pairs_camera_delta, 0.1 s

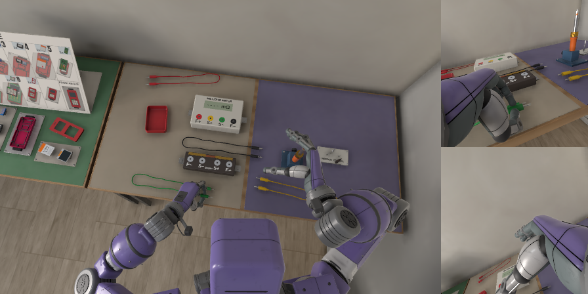R 149 11 744, -76 -34 56, 54 -80 25, 96, tips 15 -12 123, 21 106 124, 4 106 125, -13 107 122. L -56 171 1042, 47 20 86, -18 98 -12, 1, tips 18 -34 106, 19 -56 108, 6 -44 70, -10 -40 61. Base. Camera 1068, 1 -33 -94

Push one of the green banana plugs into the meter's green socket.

R: position x=+0 y=+0 z=+0 | L: position x=+0 y=-5 z=-14 rotation rx=-0.1 ry=+0.0 rz=+0.1 grip=-1 thumb thumb_x=+0 thumb_y=-3 thumb_z=-1 index index_x=+1 index_y=+4 index_z=-2 middle middle_x=+0 middle_y=+0 middle_z=-3 ring ring_x=+0 ring_y=+0 ring_z=-2 | base forward=+0 left=+0 turn_left=+0.0
